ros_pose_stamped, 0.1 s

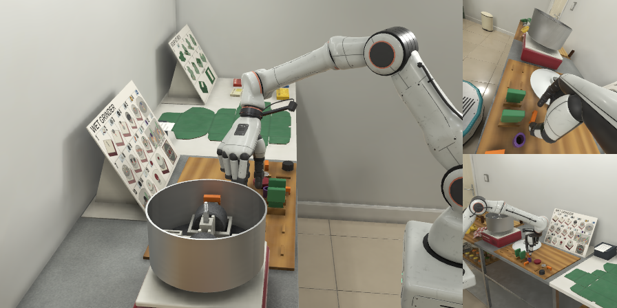R 603 -82 841, -16 4 -99, 23 97 0, 27, tips 21 32 177, 22 101 178, 8 62 105, -14 57 94, -30 56 84. Base. Camera 266 1207 1541, 27 -87 -41, -95 -30 1
pose: {position: {x: 0.6029, y: -0.0820, z: 0.8405}, orientation: {x: -0.115, y: -0.990, z: -0.009, w: 0.084}}
gripper: {position: 0.0274}
thumb: {thumb_x: 0.0214, thumb_y: 0.0323, thumb_z: 0.1769}
index: {index_x: 0.0220, index_y: 0.1005, index_z: 0.1780}
middle: {middle_x: 0.0085, middle_y: 0.0616, middle_z: 0.1055}
ring: {ring_x: -0.0140, ring_y: 0.0567, ring_z: 0.0940}
little: {little_x: -0.0303, little_y: 0.0556, little_z: 0.0843}
base: {forward: 0.0000, left: 0.0000, turn_left: 0.000}

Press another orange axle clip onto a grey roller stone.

pose: {position: {x: 0.6031, y: -0.0814, z: 0.8266}, orientation: {x: -0.115, y: -0.990, z: -0.010, w: 0.084}}
gripper: {position: 0.0276}
thumb: {thumb_x: 0.0208, thumb_y: 0.0321, thumb_z: 0.1769}
index: {index_x: 0.0217, index_y: 0.1005, index_z: 0.1779}
middle: {middle_x: 0.0083, middle_y: 0.0616, middle_z: 0.1056}
ring: {ring_x: -0.0141, ring_y: 0.0567, ring_z: 0.0940}
little: {little_x: -0.0304, little_y: 0.0557, little_z: 0.0835}
base: {forward: -0.0001, left: 0.0000, turn_left: 0.000}
